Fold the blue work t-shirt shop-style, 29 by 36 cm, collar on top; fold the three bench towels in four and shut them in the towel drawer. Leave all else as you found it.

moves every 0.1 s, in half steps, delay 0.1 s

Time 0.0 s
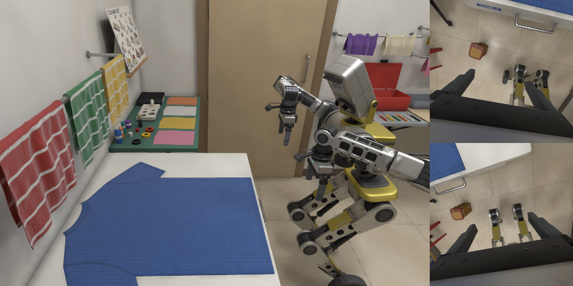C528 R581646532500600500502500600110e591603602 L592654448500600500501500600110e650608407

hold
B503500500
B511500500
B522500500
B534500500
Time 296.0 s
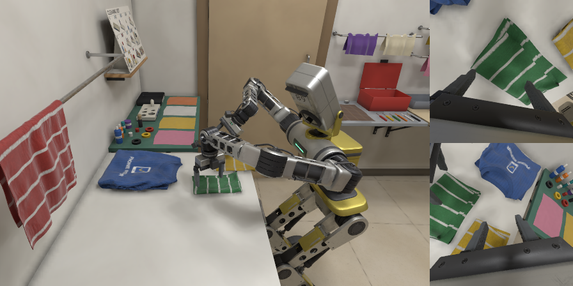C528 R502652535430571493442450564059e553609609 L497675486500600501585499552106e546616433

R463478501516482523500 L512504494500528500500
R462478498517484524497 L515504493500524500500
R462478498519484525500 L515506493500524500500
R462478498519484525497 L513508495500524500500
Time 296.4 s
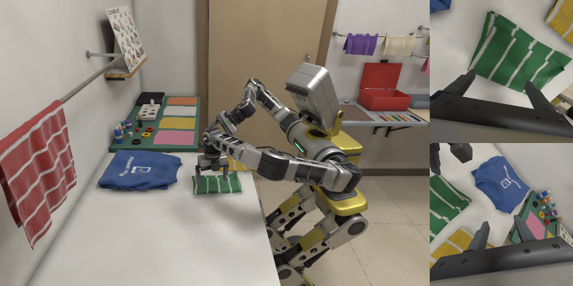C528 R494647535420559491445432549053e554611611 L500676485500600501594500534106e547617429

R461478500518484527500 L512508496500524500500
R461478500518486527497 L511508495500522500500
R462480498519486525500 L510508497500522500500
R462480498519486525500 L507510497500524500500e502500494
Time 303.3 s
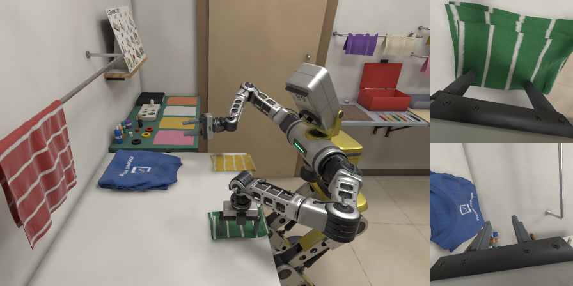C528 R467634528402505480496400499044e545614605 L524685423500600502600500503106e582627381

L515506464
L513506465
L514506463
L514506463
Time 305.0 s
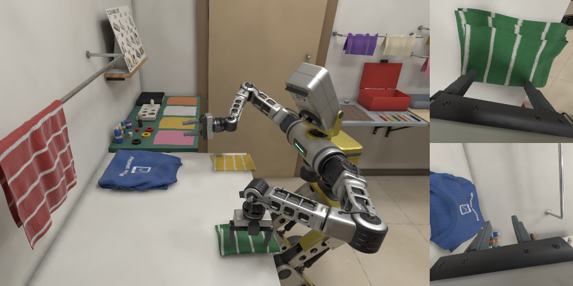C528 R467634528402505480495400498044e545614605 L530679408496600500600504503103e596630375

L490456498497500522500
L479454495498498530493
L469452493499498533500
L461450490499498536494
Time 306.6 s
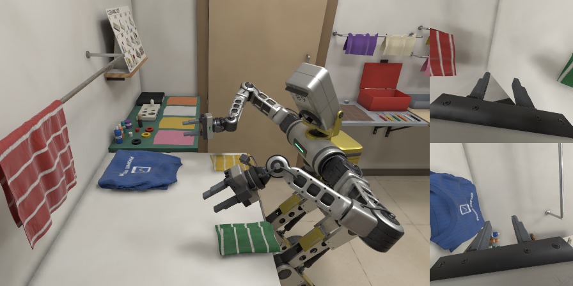C528 R467634528402505480495400498044e545614605 L496629400415552492551586504049e604627374

L453428491497498535500
L454428489497498535493
L454426489496498534500e481488506
L455426491495500531493
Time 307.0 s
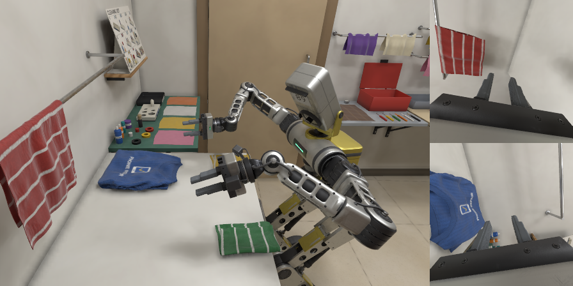C528 R467634528402505480495400498044e545614605 L486613398405528490528596502034e599626375

L456424489496500529500
L456426489496498529492
L458426490496498529500
L459424488498500528493
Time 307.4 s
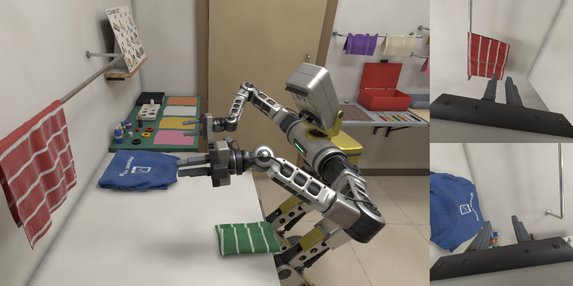C528 R467634528402505480495400498044e545614605 L476597396401506489506600499019e593623377

L460424487498500528500
L459422488496498529495
L461422490496498529500
L464424489498500528495e457488526
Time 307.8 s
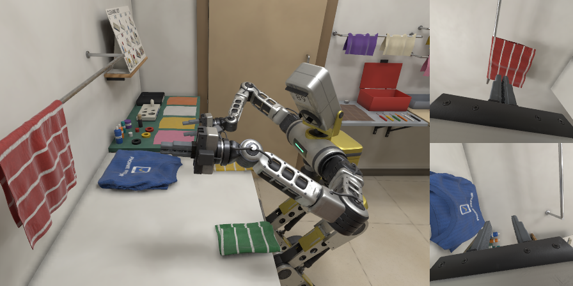C528 R467634528402505480495400498044e545614605 L467580393402485489485599497003e584621381

L471438489498500523500e464490524
L480456493497500518500e473496518
L488478496
L497492498500498503500
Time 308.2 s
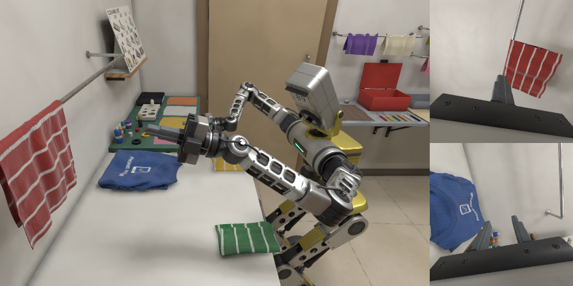C528 R467634528402505480496400498044e545614605 L461568392405470490471596496000e577619386

hold
hold
hold
hold
B504500498
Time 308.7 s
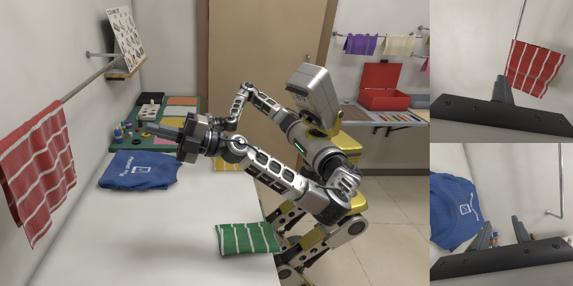C528 R467634528402505480495400498044e545614605 L461568392405470489470595496000e576619387

B516500493
B532500487
R496504499500500500500 B546499482
B552499479
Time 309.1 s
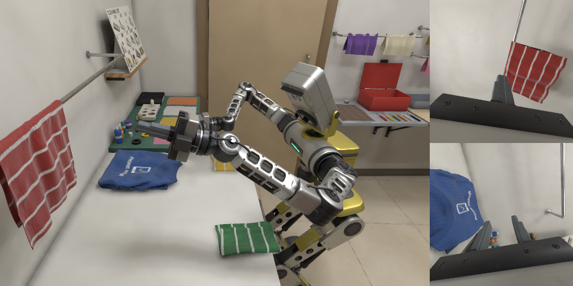C528 R461634530402505482496400499044e540614605 L453568393405470491470595496000e567619386

R499502502 L496500502 B551499479
B542499482
L503498500 B528500488
B511500495
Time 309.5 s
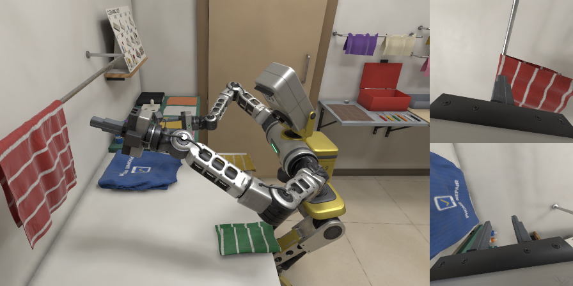C528 R441634536401505488495400499044e526614606 L424568401405470496470595498000e539619387

R504496498
hold
hold
hold
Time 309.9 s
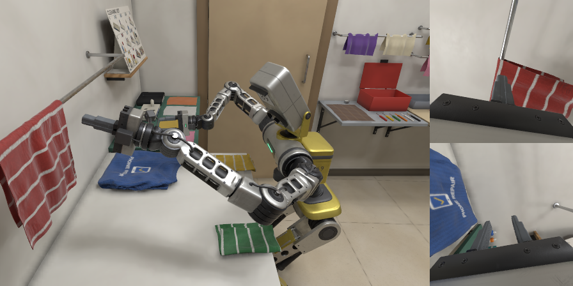C528 R439634537401504488496400499044e524614607 L422568402405470497470595498000e535619387

hold
L494496498
L487492498
L478488499
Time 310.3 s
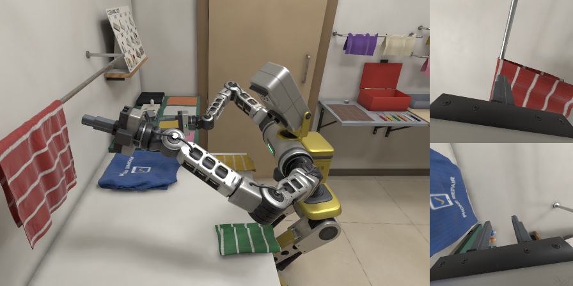C528 R439634537401504488496400499044e524614607 L421568401405470497470595498000e535619387

L475486497502500501500
L473490496
L476492496
L480490498
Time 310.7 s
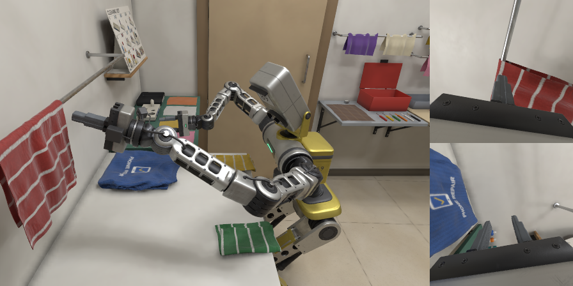C528 R439634537401504489496400499044e524614606 L416565401405470497470595499000e531616392

L481490499
L484494498
L485494497
L487494498
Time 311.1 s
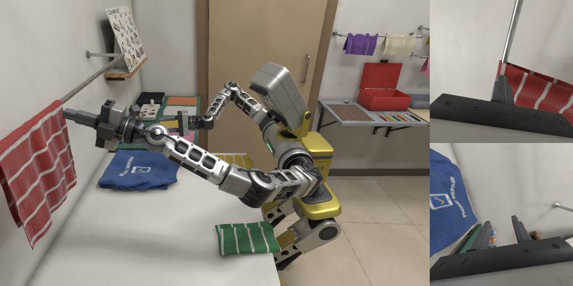C528 R439634537401504489496400499044e524614606 L412563400405470497470595499000e528613396

L488496499
L492498501
L496498499
hold
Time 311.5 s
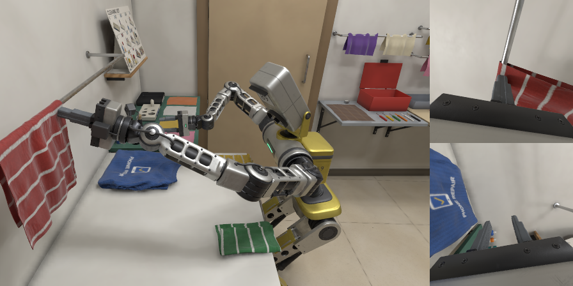C528 R439634537401504489496400499044e524614606 L409562400405470497470595499000e526610400

hold
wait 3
L500502500
hold
hold
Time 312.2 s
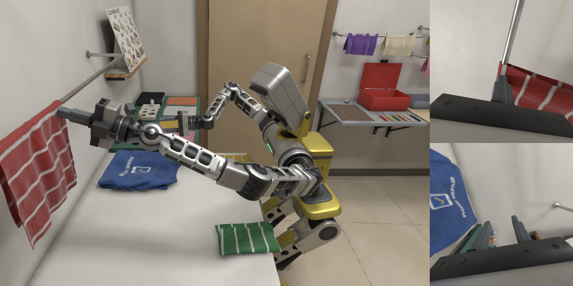C528 R439634537401504488496400499044e524614606 L409563400405470497470595499000e526610400

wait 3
L498498499
hold
L499500502
hold
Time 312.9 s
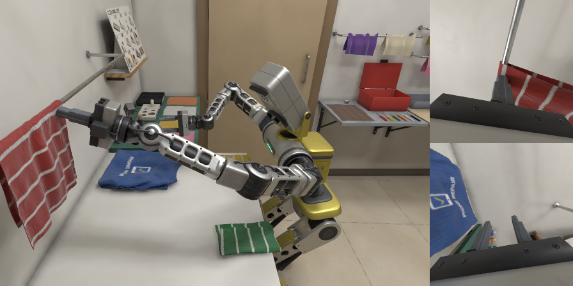C528 R439634537401504489496400499044e524614606 L409562400405469497469595499000e526610400

hold
L498500499
hold
hold
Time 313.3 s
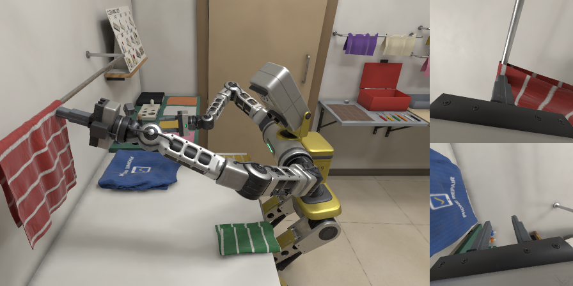C528 R439634537401504488496400499044e524614606 L408563400405470497470595499000e526610400

L498498503
L499498509
L498500516
L498502520
